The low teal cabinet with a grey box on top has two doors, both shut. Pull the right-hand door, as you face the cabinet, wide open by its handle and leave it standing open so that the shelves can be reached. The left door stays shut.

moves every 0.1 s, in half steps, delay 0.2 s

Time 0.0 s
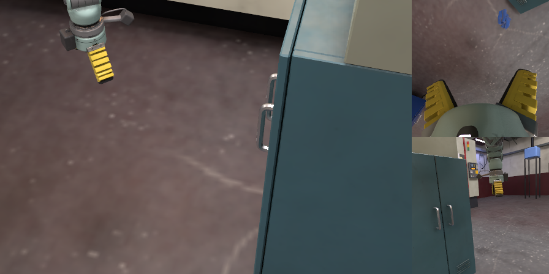C548 R441742514501600501551500414087e426682552

hold
R500502500
R500510500e500510500
R500518500e500520500
R500528500e500528500
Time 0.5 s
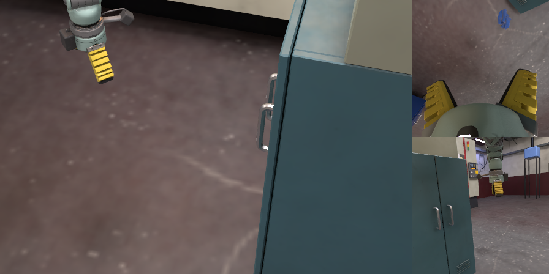C548 R441743514501600501551500414087e426683552

R500536500e500536500
R500544500e500542500
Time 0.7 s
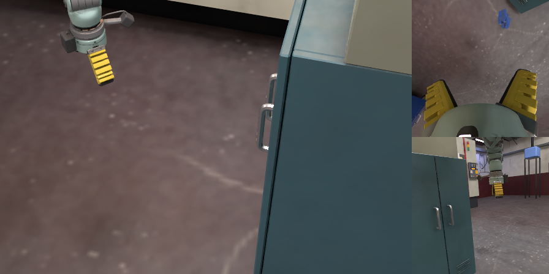C548 R441745514501600501551500414087e426686552

R500550500e502546499
R500548500e502546499
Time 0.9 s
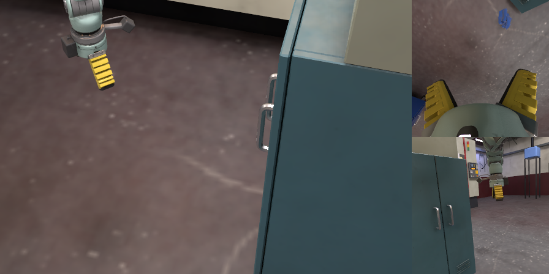C548 R441749514501600501551500414087e426690551

R500546500e500546500
R502546499e500546500
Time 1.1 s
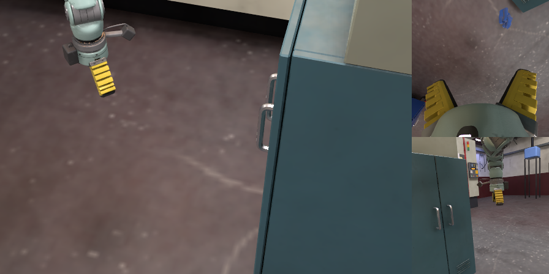C548 R441756514501600501551500414087e427695551

R502546499e500546500
R500546500e500546500
